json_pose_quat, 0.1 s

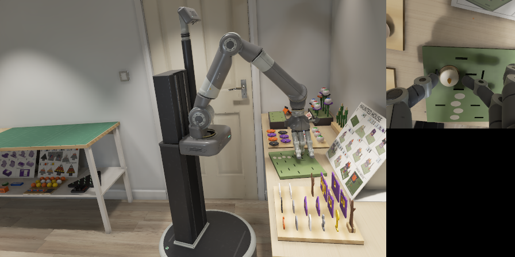R 528 107 50, 3 -3 -100, 37 -93 4, 43, tips 0 -35 176, 30 106 172, 0 31 178, -30 111 168. Base. Camera 685 -1289 649, -45 84 -31, 89 43 -12
{"arm": {"position": [0.528, 0.107, 0.050], "rotation": [0.017, 0.982, 0.188, 0.011], "gripper": 0.043, "thumb": [0.000, -0.035, 0.176], "index": [0.030, 0.106, 0.172], "middle": [0.000, 0.031, 0.178], "ring": [-0.030, 0.111, 0.168]}, "base": [0.000, 0.000, 0.000]}

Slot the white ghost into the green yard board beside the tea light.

{"arm": {"position": [0.528, 0.106, 0.072], "gripper": 0.045, "index": [0.030, 0.124, 0.158], "middle": [0.000, 0.033, 0.178], "ring": [-0.030, 0.117, 0.163]}}
